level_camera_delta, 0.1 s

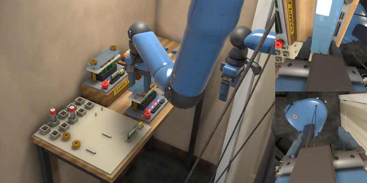R 363 777 1067, 0 100 0, 58 0 82, 94. L 32 763 1067, 3 100 6, 86 1 -51, 51. Base. Camera 876, 2 60 80, 100 -3 0

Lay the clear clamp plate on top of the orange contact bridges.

R500500500 L500507500500500500495
